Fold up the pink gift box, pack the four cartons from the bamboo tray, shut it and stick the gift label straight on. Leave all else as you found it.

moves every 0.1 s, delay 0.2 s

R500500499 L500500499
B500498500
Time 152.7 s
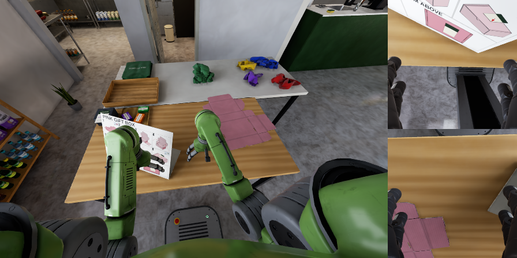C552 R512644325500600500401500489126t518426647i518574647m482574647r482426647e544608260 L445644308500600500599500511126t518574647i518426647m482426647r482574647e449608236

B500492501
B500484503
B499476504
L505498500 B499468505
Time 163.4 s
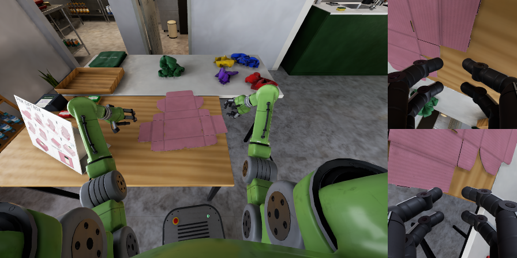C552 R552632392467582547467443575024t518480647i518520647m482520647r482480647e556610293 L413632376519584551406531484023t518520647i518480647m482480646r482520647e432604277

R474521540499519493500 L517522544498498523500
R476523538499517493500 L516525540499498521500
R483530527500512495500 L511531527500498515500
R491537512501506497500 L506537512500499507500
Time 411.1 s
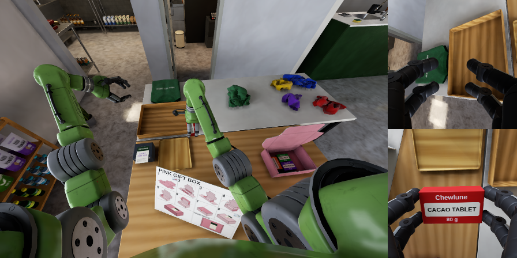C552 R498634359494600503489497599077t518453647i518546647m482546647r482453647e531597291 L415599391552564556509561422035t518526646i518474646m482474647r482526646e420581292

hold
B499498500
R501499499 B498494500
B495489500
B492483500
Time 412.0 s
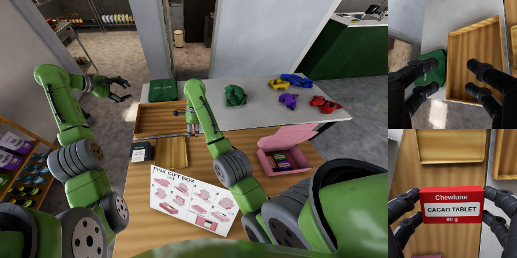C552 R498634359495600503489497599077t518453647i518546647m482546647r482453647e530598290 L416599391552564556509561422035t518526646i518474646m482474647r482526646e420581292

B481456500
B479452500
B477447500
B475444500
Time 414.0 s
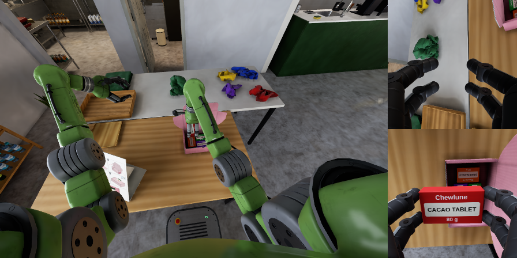C552 R497634359494600503489497599077t518453647i518546647m482546647r482453647e527598292 L415598391552565556509561422035t518526646i518474646m482474647r482526646e416581293

B483460500
B485465500
B487470500
B490476500
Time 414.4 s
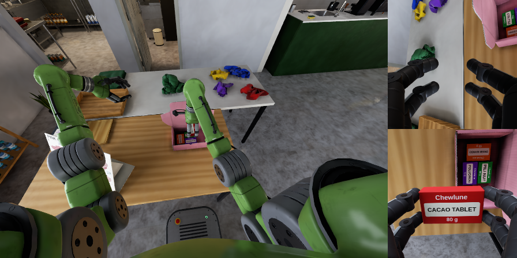C552 R497634359494600503489497599077t518453647i518546647m482546647r482453647e528598292 L415598391551565556509562422035t518526646i518474646m482474647r482526646e417581293

B493482500
B495488500
B497494500
R498499499
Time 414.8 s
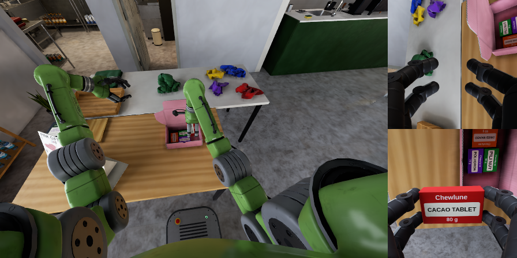C552 R497634359494600503489497599077t518453647i518546647m482546647r482453647e529598291 L415598391551565556509561422035t518526646i518474646m482474647r482526646e418581292

hold
hold
hold
hold
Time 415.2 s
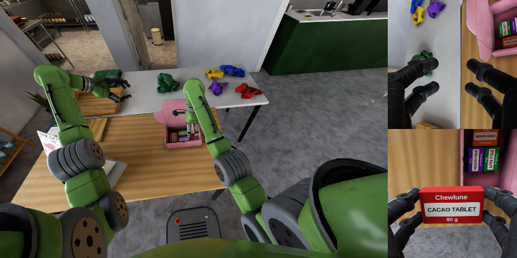C552 R497634359494600503489497599077t518453647i518546647m482546647r482453647e531598291 L415599391552564556509561422035t518526646i518474646m482474647r482526646e420581292

hold
R502501499 L502500498
R501506499e499506502 L501506499e499506502
R500512499e499513502 L500513499e499513502
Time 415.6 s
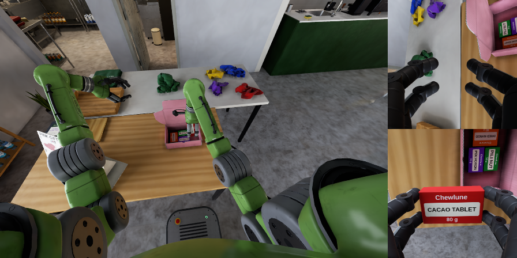C552 R497634359494600503489497599077t518453647i518546647m482546647r482453647e530598290 L415599391552565556509561422035t518526646i518474646m482474647r482526646e420581292

R500518499e500519502 L501518499e500519502
R501523499e500523501 L501523499e500522501
R502526499e500525501 L502526499e500524501
R502524499e500524501 L502524499e500524501
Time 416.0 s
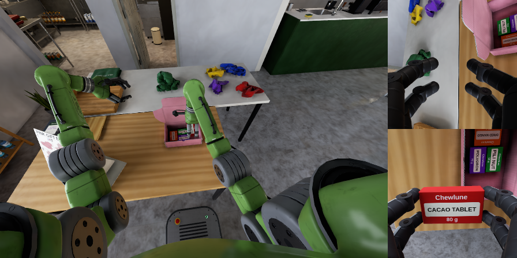C552 R497635359494600503489497599077t518453647i518546647m482546647r482453647e531597291 L415599391552564556509561422035t518526646i518474646m482474647r482526646e420580292

R501521499e499522502 L502520498e500522502
R501520498e499521502 L501519498e499521502
R501520498e500521501 L501520499e499521502
R501520499e500521502 L501520499e499521502
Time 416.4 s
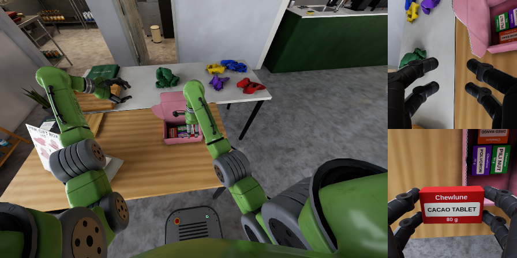C552 R497636359494600503489497599077t518453647i518546647m482546647r482453647e531597290 L415600391552565556509561422035t518526646i518474646m482474647r482526646e420580291

R501521499e499521502 L501521499e500521501
R501521499e500521502 L501521499e500521501
R501520499e500521502 L502520499e500521501
R501519499e499521502 L502519498e500520501
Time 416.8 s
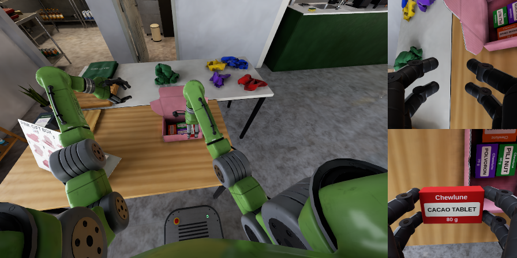C552 R497636359495600502489497599077t518453647i518546647m482546647r482453647e531598290 L415601391552564556509561422035t518526646i518474646m482474647r482526646e420580292

R501518499e500520502 L501519498e499520501
R501518499e500519502 L501518499e499520502
R501516499e500517502 L501515499e499518502
R501511499e499513502 L501510499e499514503
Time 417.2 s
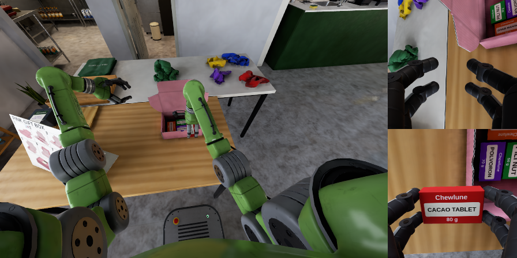C552 R497636359494600503489497599077t518453647i518546647m482546647r482453647e530598291 L415600391552564556509561422035t518526646i518474646m482474647r482526646e420581292

L501504499e499506502
Re500502502 Le500501501
hold
hold
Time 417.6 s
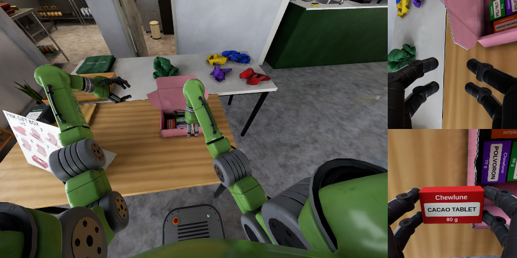C552 R497635359494600502489497599077t518453647i518546647m482546647r482453647e531598291 L415599391552564556509561422035t518526646i518474646m482474647r482526646e420582292

hold
R503500513
R504500529
R504499541e494488534
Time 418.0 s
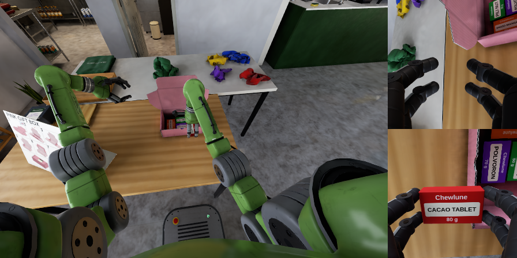C552 R497635360494600503489497599077t518453647i518546647m482546647r482453647e530598291 L415599391552564556509561422035t518526646i518474646m482474647r482526646e420581292

R504500547
R505501549
R506505545
R505519533500500500500
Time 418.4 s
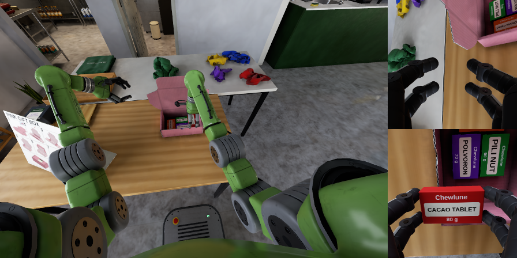C552 R499635377495600501489498599077t518453647i518546647m482546647r482453647e528594304 L415600391552565556509561422035t518526646i518474646m482474647r482526646e420581292

R503534518499500500500
R502538507
R501534501
R501527499501500500500
